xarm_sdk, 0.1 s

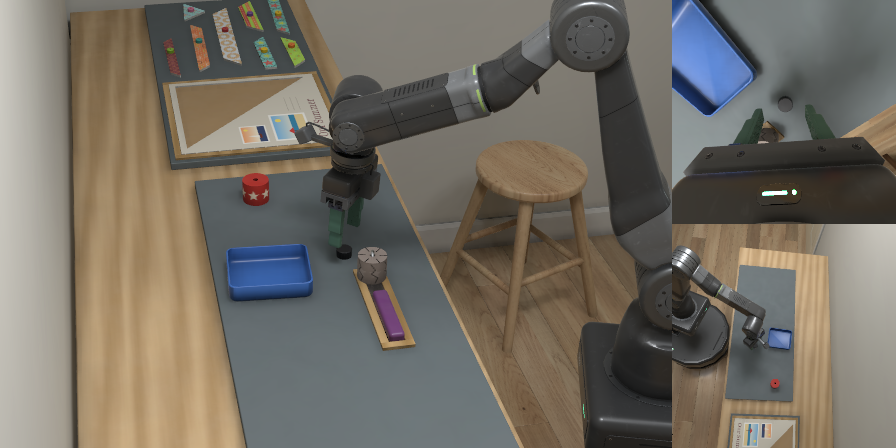R 573 -80 69, 7 -1 -100, -31 -95 -1, 60. Camera 406 1425 1047, 10 -84 -54, -99 -13 1
arm.set_servo_cartesian([572.7, -80.4, 68.6, -179.4, -3.9, -18.3])
arm.set_gripper_position(462)

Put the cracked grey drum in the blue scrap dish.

arm.set_servo_cartesian([555.1, -66.1, 95.9, -179.0, -10.4, -15.3])
